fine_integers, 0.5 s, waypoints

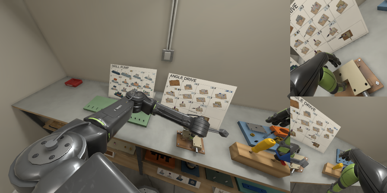R 457 -193 314, 0 0 -100, 100 0 0, 96, tips 15 -12 123, 21 106 124, 4 106 125, -13 107 122, -28 104 102. L 495 6 54, -3 -6 -100, -95 -31 4, 55, tips 15 -11 124, 24 -81 125, 7 -82 125, -10 -41 64, -22 -40 58. Base. Head 36 40. Camera 93 48 597, 62 45 -64, 58 -81 0
45676,-19337,31429,-22204,-22191,16,9600,1497,-1204,12306,2110,10565,12424,396,10634,12532,-1253,10669,12162,-2814,10437,10222,49549,577,5369,24874,-18092,257,5522,1504,-1140,12393,2405,-8130,12506,690,-8194,12549,-978,-4126,6406,-2155,-3974,5811,0,0,0,6200,6966

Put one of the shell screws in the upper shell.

45673,-19332,31403,-22199,-22187,24,9600,1492,-1200,12307,2113,10562,12425,393,10631,12533,-1256,10666,12164,-2815,10434,10224,49486,610,8589,24867,-18093,238,5509,1543,-1102,12414,2402,-8140,12503,685,-8187,12553,-979,-4045,6503,-2119,-3944,5899,-3,13,2,6224,6966
